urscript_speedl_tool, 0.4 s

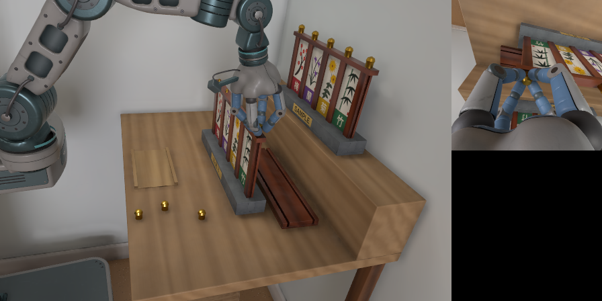R 110 350 728, 22 97 11, 28 -17 94, 14, tips 0 -16 156, 17 0 157, 0 16 157, -16 0 157. Base. Camera 595, 5 50 86, 100 -9 0

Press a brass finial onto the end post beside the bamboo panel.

speedl(in_tool([-0.002, 0.002, -0.012, 0.00, 0.00, 0.00]), a=5)
rq_move(254)
set_thumb([0.000, 0.000, 0.000])
set_index([0.000, 0.000, 0.000])
set_middle([0.000, 0.000, 0.000])
set_ring([0.000, 0.000, 0.000])
set_base([0.000, 0.000, 0.000])
